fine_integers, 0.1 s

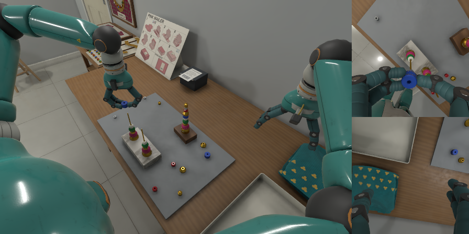R 595 -343 224, 0 1 -100, 0 100 1, 126, tips 0 -75 146, 12 74 147, -12 74 147. L 419 138 208, 0 0 -100, 50 -87 0, 14, tips 0 16 129, 12 -15 130, -12 -14 130. Base. Camera 135 -301 642, 56 43 -71, 59 -80 -2
59549,-34305,22376,-2,-31412,-215,12610,0,-7490,14558,1152,7364,14674,-1152,7364,14674,41924,13809,20784,-30338,-8081,-64,1399,0,1647,12876,1152,-1489,13033,-1151,-1435,13050,0,0,0

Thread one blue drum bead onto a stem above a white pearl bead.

59539,-34300,22387,0,-31414,-210,12610,0,-7487,14559,1152,7361,14675,-1152,7361,14675,41988,13743,20376,-30320,-8069,-27,1040,0,1449,12804,1152,-1286,12954,-1152,-1255,12962,-2,1,0
